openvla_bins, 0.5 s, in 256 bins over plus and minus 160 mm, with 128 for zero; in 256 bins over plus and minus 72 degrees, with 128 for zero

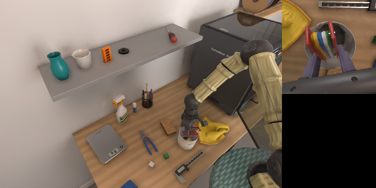R 272 205 919, 12 76 63, -64 54 -54, 36. Camera 916, -1 -72 -70

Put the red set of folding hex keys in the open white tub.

127 151 149 128 127 128 115
